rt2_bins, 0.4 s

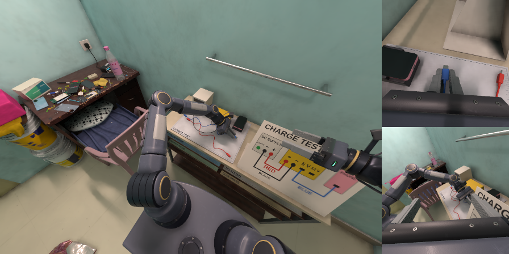R 405 -155 1074, 32 91 -27, 87 -40 -30, 110. L 570 12 757, 3 -76 -65, -100 -4 0, 15. Base. Camera 40 35 1435, 54 29 -79, 47 -88 0

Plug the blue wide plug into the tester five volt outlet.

0 128 128 128 128 128 128 0 130 154 152 129 128 201 255 128 128 128
